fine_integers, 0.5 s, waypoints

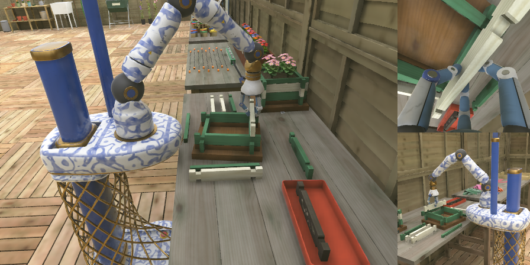R 520 147 141, 1 -2 -100, 99 -14 1, 29, tips 0 -12 148, 22 15 147, -23 16 148. Base. Camera 321 -915 661, -2 87 -49, 100 0 -5
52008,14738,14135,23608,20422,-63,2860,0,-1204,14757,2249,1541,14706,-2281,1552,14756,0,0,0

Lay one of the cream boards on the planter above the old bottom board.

51951,14856,11982,23517,20436,-44,1380,0,370,13913,1879,487,14417,-1930,525,14553,-5,2,0
